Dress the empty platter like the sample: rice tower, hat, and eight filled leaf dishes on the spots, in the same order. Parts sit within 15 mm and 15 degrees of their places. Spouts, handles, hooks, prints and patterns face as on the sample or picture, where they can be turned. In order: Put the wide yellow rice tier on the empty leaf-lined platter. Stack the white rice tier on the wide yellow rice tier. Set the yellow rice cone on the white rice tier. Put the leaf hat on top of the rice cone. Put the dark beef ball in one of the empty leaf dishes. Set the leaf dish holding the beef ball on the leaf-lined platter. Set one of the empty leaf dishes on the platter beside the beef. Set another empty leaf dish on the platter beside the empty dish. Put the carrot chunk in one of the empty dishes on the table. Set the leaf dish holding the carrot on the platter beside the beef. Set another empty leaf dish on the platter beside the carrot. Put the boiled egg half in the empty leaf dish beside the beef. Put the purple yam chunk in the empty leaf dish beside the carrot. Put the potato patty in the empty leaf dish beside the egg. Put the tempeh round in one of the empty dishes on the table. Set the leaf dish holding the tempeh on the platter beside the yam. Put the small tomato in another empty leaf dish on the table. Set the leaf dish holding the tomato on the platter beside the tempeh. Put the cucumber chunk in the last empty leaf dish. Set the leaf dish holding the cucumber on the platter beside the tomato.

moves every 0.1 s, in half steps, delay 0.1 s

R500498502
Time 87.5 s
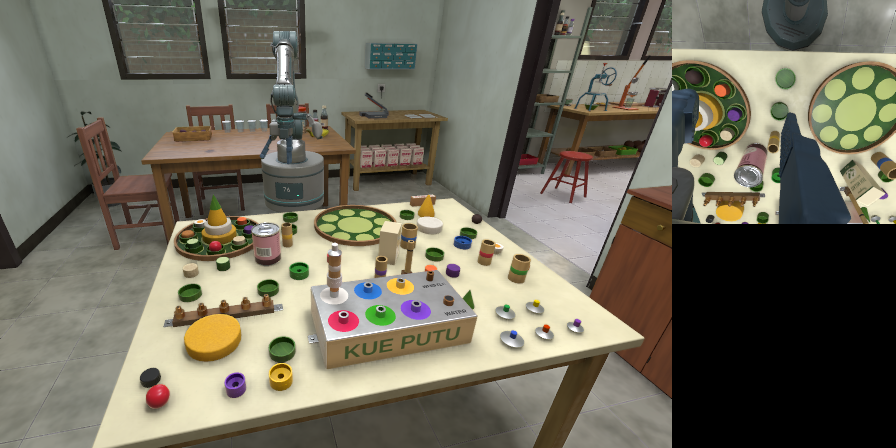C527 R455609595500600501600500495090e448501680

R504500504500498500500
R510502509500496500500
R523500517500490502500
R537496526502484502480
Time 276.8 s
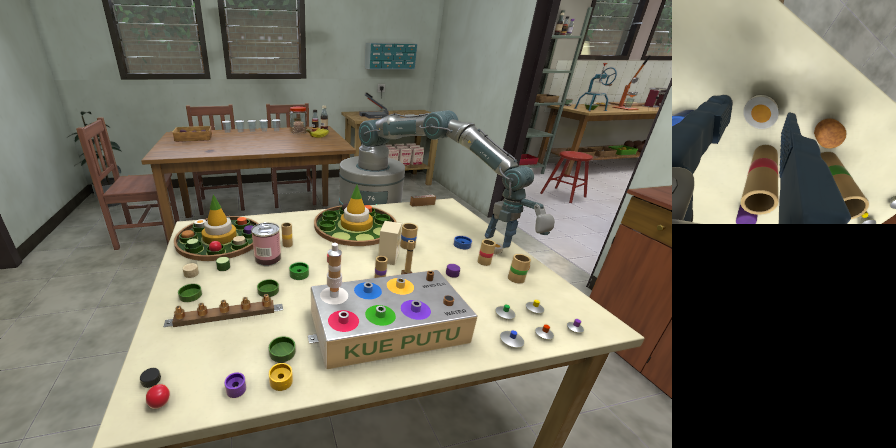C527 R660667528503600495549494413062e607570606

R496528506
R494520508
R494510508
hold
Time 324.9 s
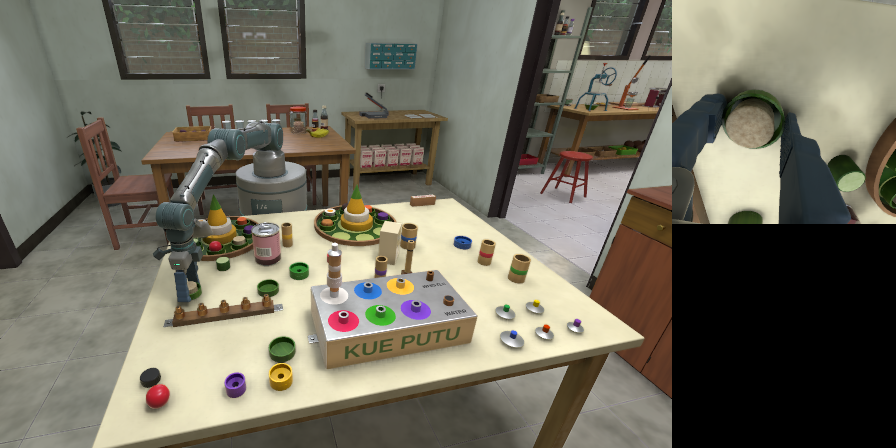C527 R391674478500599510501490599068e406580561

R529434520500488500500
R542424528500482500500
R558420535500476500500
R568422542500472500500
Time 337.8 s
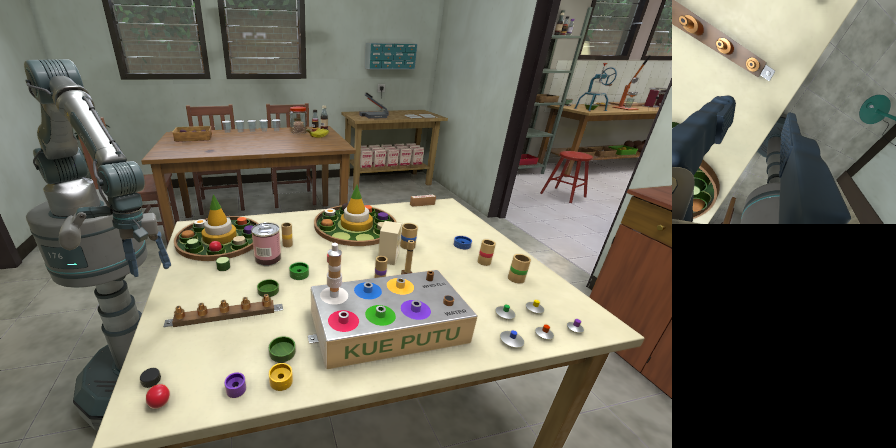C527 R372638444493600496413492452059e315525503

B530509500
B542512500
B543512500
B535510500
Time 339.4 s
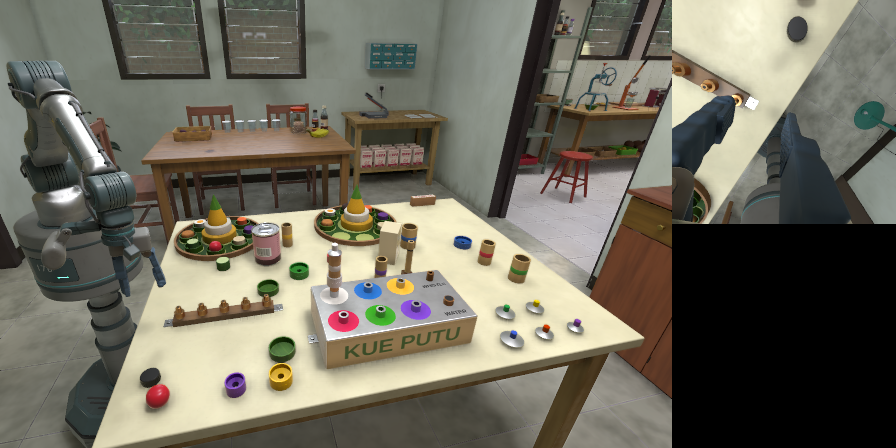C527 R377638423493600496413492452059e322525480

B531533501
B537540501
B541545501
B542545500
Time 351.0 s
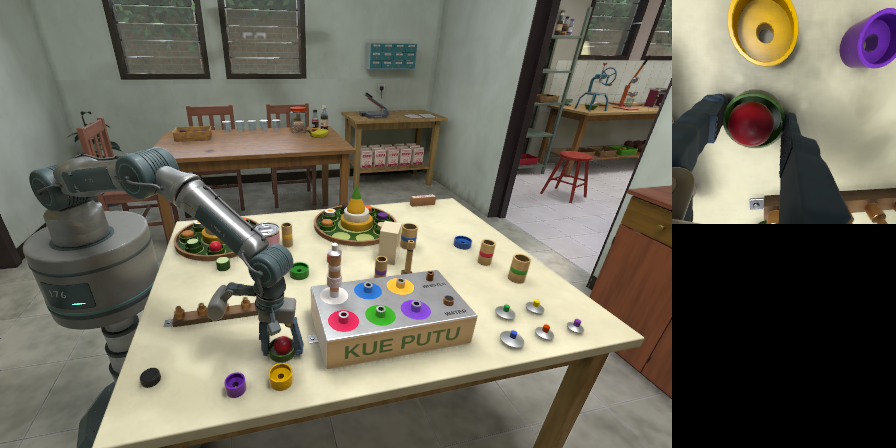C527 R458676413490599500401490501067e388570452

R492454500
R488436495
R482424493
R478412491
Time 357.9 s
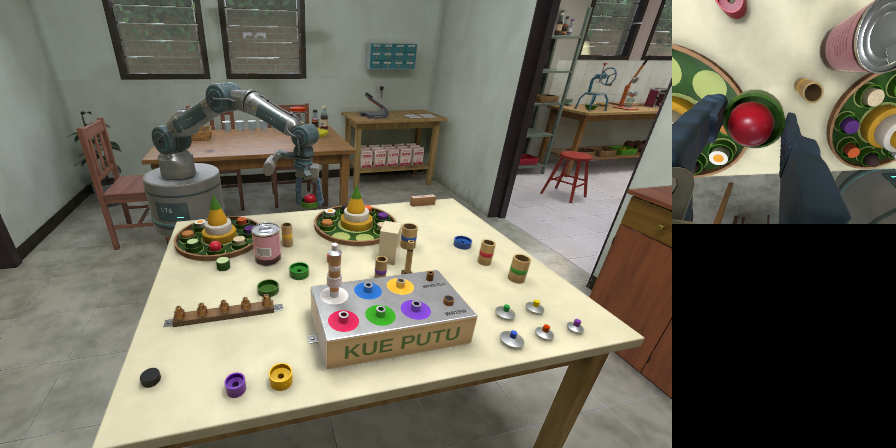C527 R473638558490599500401490502067e396546603

B493566501
B493566500
B494564500
B494560501
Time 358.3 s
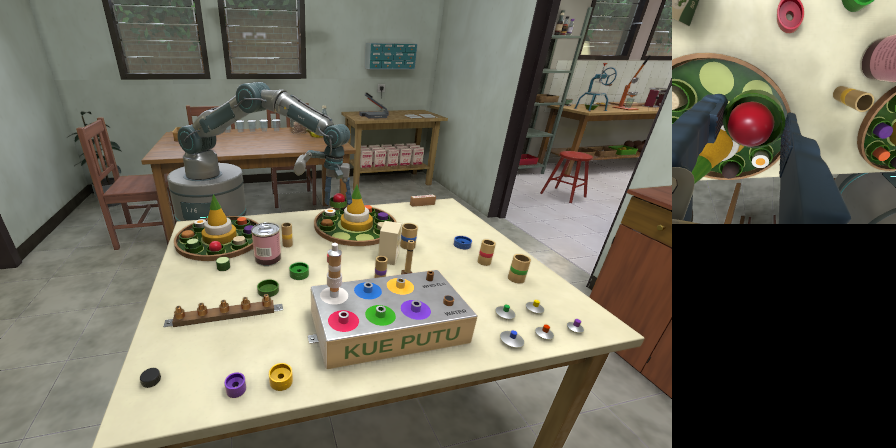C527 R500638560490599500401490501067e423546605

B495554501
B495548501
B496540500
B497532500
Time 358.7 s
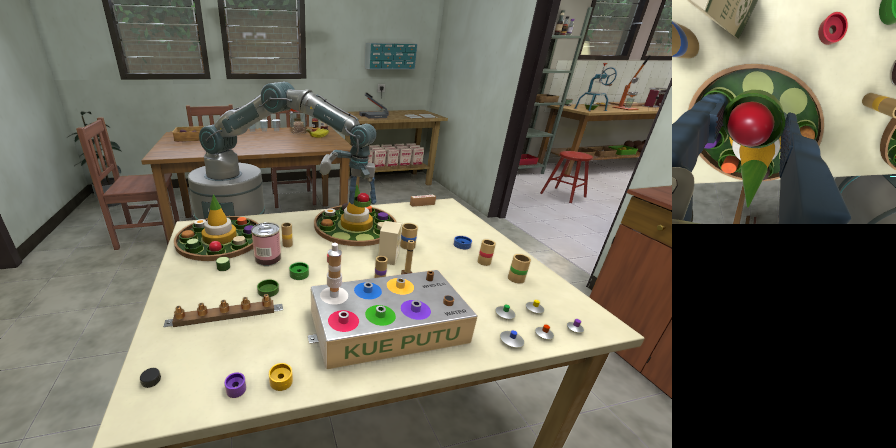C527 R522638561490599500401490501067e446546606

B498522500
B499511500
hold
hold
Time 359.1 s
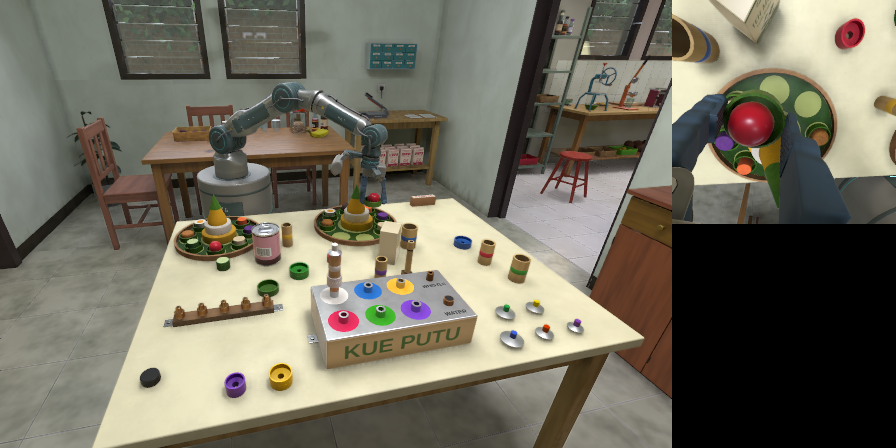C527 R530637562489599500401489501067e456545607

hold
hold
hold
hold
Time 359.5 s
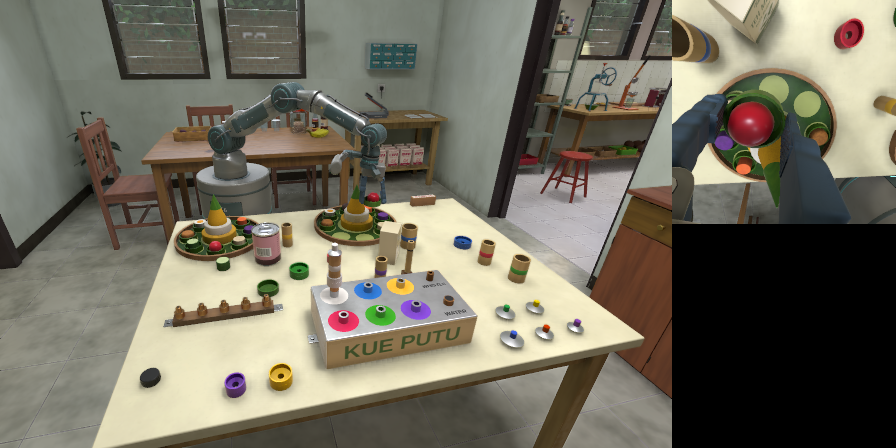C527 R530638562490599500401490501067e456546607

hold
R496502502
R496510502
R492524500
R490538499
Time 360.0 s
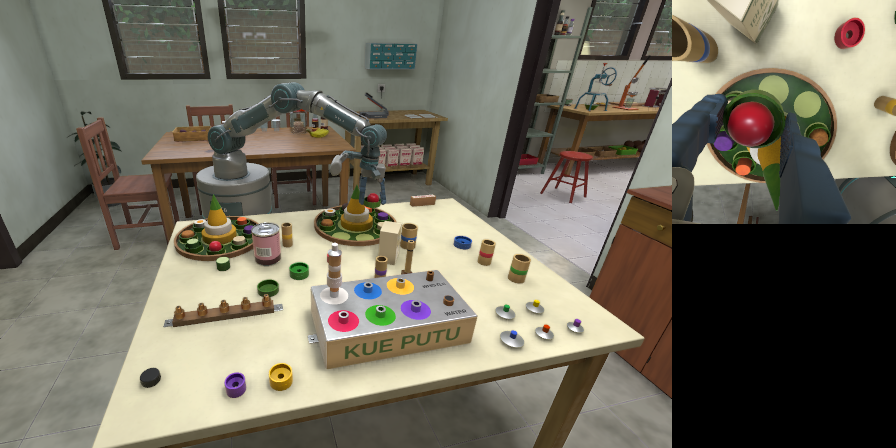C527 R530639562490599500401490501067e456546607

R484554497
R482564497
R480568495
R482568495
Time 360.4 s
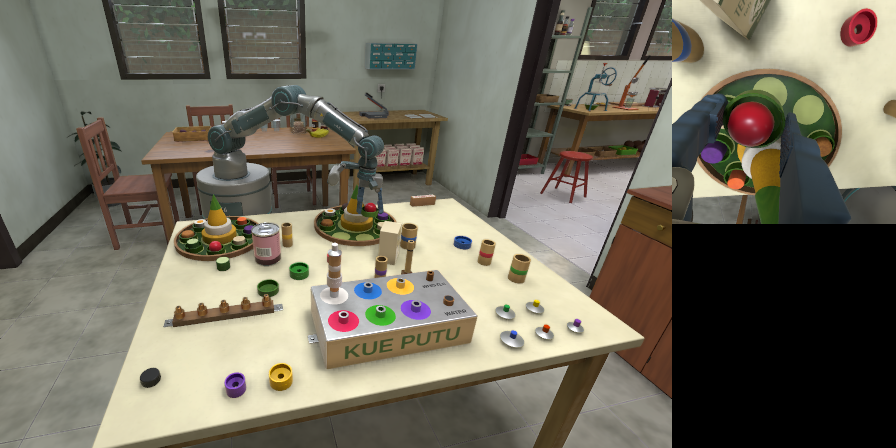C527 R527650561490599500401490501067e457549605

R486560497
R490546499
R492530502
R494516502
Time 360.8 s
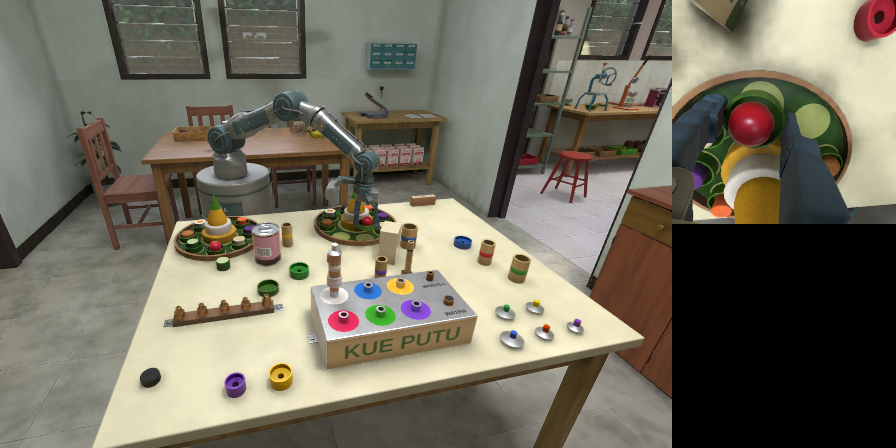C527 R524664560490599500401490501067e459554603

hold
R498498502
hold
hold
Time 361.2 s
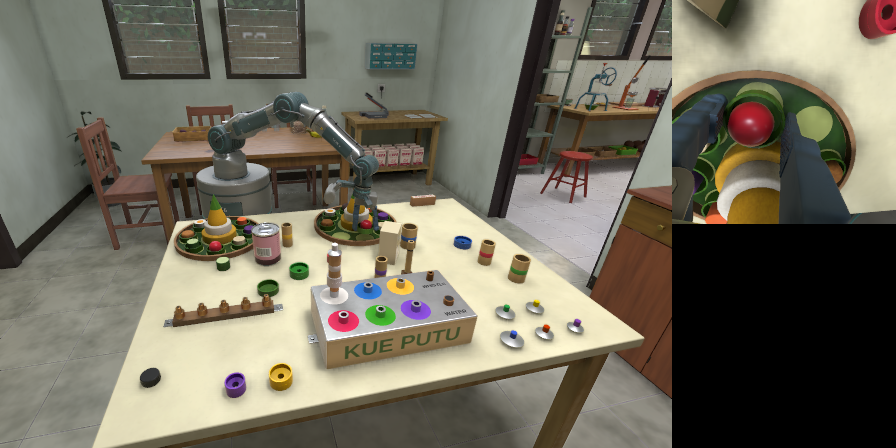C527 R524665559490599500401490501067e459554603

R500508502
R500520502
R500530502
R498530502
R498526502
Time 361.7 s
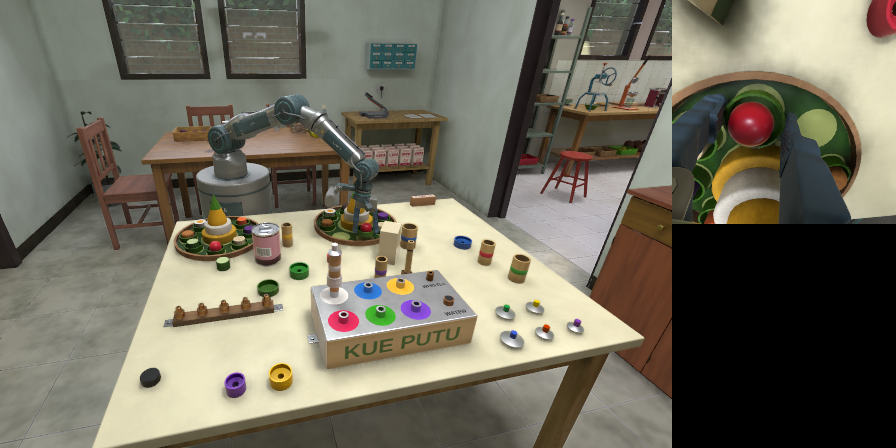C527 R524669559490599500401490501067e460557602

R496520502500500500508
R498510502
hold
hold
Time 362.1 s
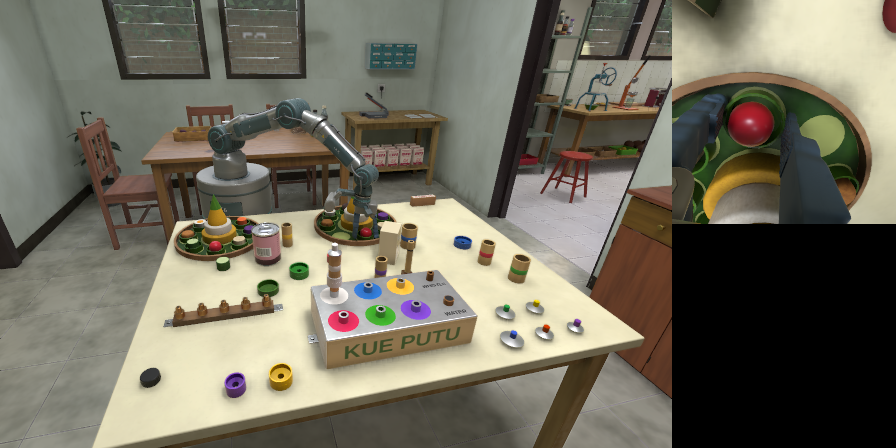C527 R524674559490599500401490501070e461560601

hold
hold
R496486502
R494474502
R486452499
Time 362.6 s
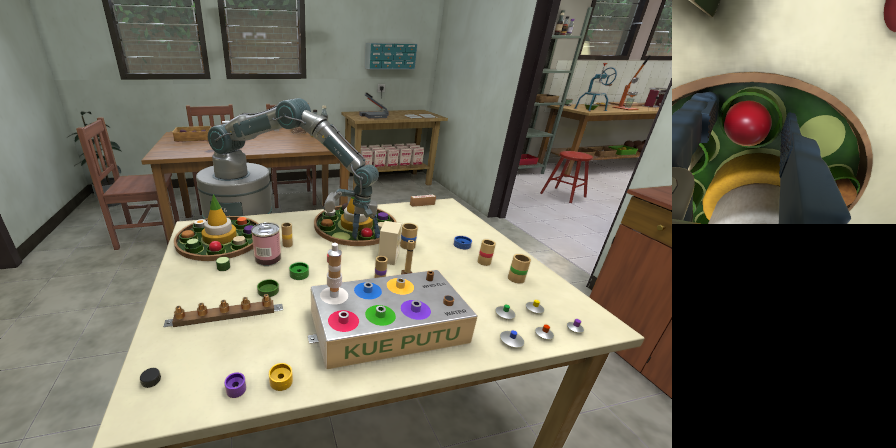C527 R524674559489599500401489501075e461560601

R474434495
R453426483500502498500
R429430476500504498500
R414438469500506500500
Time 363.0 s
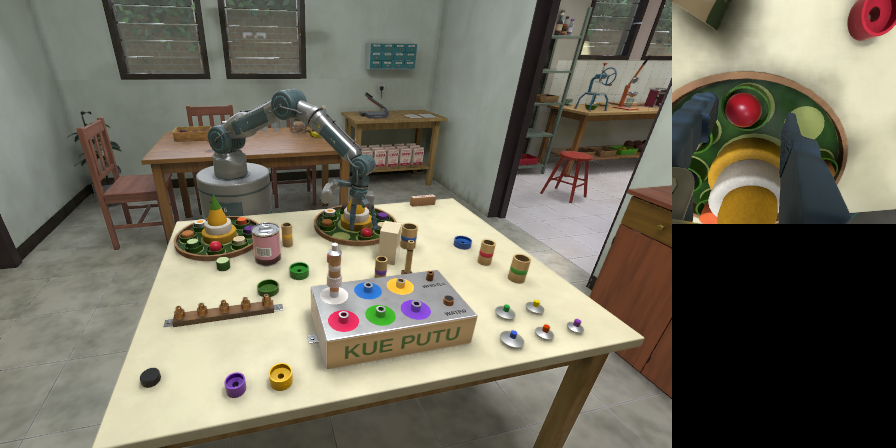C527 R519663558490600500400490501075e455549602

R408446467500506500500
R406454465500506500500
R404458464500506500500
R402462464500506502500
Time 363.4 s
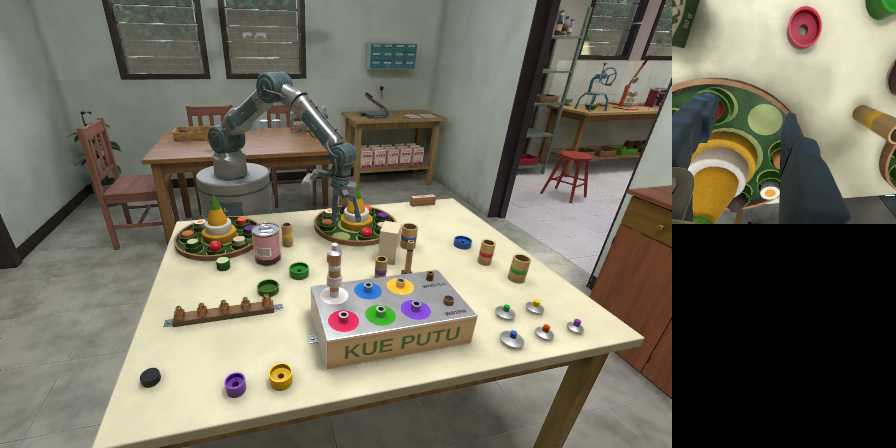C527 R501652550492600501401492506075e443535600

R400466464500506502484
R400468464500506500500
R400470464500506500500
R400472464498506500500
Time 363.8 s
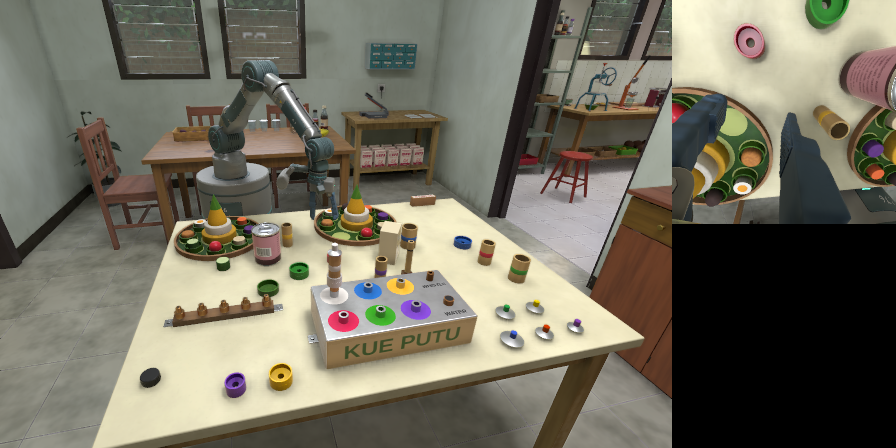C527 R481645542492600501401492510058e431526598

R398474462498506502500
R398476462500506502500
R398478462500506500500
R398480462500506500500
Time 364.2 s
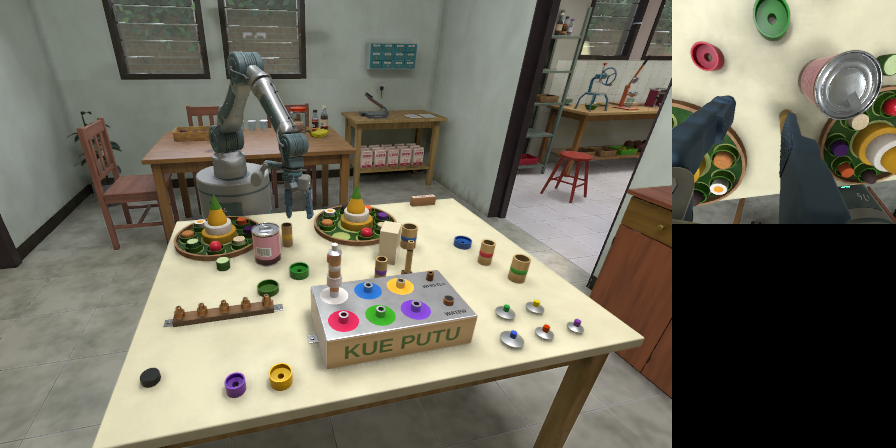C527 R460640534492600501401492514059e419520597

R398482464500506502500
R398484464500506502500
R398488464498506500500
R396492462498506500500
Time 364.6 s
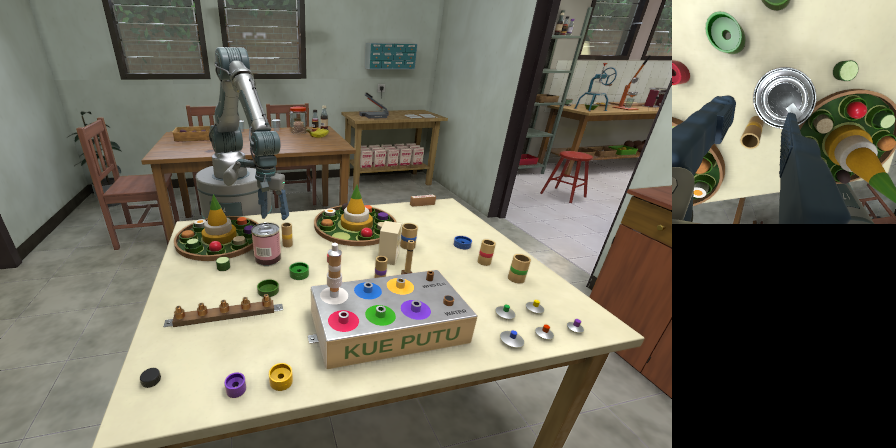C527 R440636526493600502402493518059e408517595

R396496462498506500500
R398506462500506500500
R400516462500506500500
R406532465500506502500
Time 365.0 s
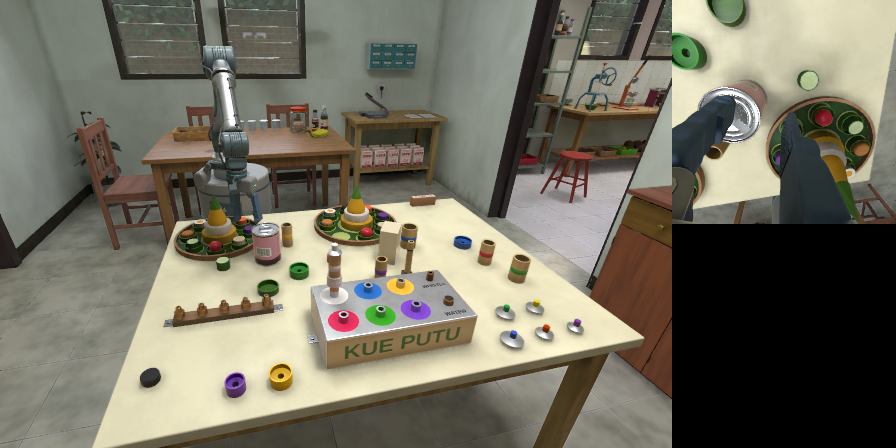C527 R419636518494600502403494522059e398516591

R414550469500506502500
R435574478
R457588486498502500500
R480588495
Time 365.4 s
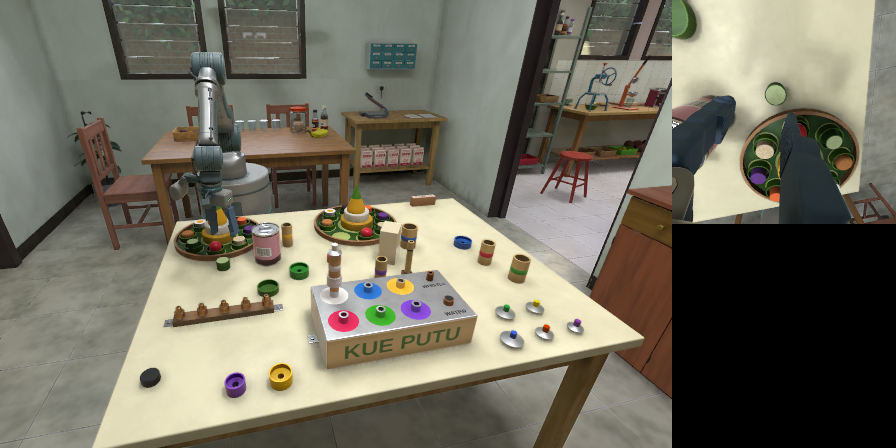C527 R401647511494600503404494526059e392522583

R492576500
R498554504
R498534504
R500514502
